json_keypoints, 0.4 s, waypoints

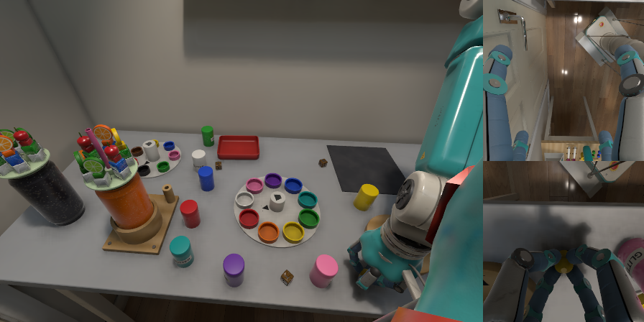R 103 -339 23, 1 -1 -100, 100 -1 1, 13, tips 0 -13 122, 13 0 122, 0 13 122, -13 0 122. L 389 266 595, 0 0 -100, 0 -100 0, 126, tips 0 73 123, 73 0 123, 0 -73 123, -73 0 123. Base. Head -42 42. Camera 138 -56 452, 55 -50 -67, -67 -74 0
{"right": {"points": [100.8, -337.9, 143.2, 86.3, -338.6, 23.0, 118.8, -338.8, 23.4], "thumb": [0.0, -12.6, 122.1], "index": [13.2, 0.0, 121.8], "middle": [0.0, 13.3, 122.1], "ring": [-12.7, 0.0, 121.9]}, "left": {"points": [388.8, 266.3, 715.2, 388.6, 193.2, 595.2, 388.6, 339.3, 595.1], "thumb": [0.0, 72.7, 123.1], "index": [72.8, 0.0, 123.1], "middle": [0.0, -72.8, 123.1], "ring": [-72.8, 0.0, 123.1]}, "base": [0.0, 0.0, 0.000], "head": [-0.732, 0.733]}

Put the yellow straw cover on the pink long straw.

{"right": {"points": [102.1, -338.2, 158.9, 93.8, -338.9, 38.8, 113.8, -339.1, 39.1], "thumb": [0.0, 6.2, 109.8], "index": [-13.8, 0.0, 102.8], "middle": [0.0, -14.6, 102.2], "ring": [13.7, 0.0, 103.4]}, "left": {"points": [388.9, 266.4, 715.1, 388.6, 193.3, 595.2, 388.6, 339.4, 595.1]}, "base": [0.1, 0.0, -0.001], "head": [-0.732, 0.731]}
